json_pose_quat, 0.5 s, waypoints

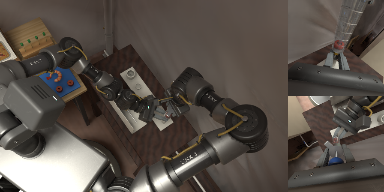R 475 -238 213, 0 0 -100, 48 88 0, 41. L 475 -234 85, 30 -88 -37, -95 -32 0, 17. Base. Camera 70 -240 1248, 35 12 -93, 55 -83 10
{"right": {"position": [0.475, -0.238, 0.213], "rotation": [0.001, 0.246, 0.969, 0.000], "gripper": 0.041}, "left": {"position": [0.475, -0.234, 0.085], "rotation": [0.326, 0.671, -0.484, 0.457], "gripper": 0.017}, "base": [0.000, 0.000, 0.000]}

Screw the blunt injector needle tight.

{"right": {"position": [0.476, -0.238, 0.212], "rotation": [0.000, 0.666, 0.746, -0.001], "gripper": 0.031}, "left": {"position": [0.475, -0.234, 0.083], "rotation": [0.325, 0.673, -0.484, 0.455], "gripper": 0.000}}
